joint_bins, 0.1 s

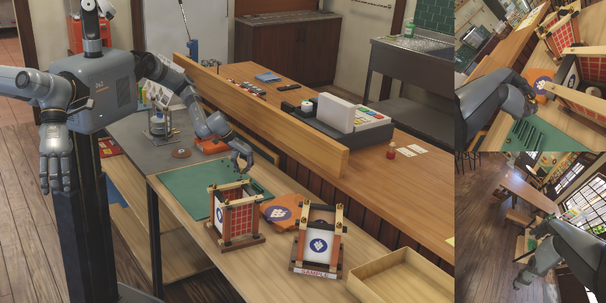R joints 74 133 -68 115 -94 71 -124, 417 -503 554, 0 -1 -100, 64 -77 0, 96, tips 17 -13 122, 29 106 123, 6 107 125, -18 107 121. L joints 2 61 -36 120 12 -68 77, 498 303 225, 0 0 -100, -93 -38 0, 11, tips 16 -32 123, 25 -60 124, 6 -58 125, -13 -42 56. Torso joints 892. Base. Camera 1273 -1203 1149, -44 78 -45, 87 50 2

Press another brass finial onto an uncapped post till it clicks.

128 128 128 128 128 128 128 255 128 128 128 128 128 128 128 128 128 128 128 128 139 120 122 125 128 119 128 0 128 128 128 128 128 128 128 128 128 128 128 128 128 128 128 128
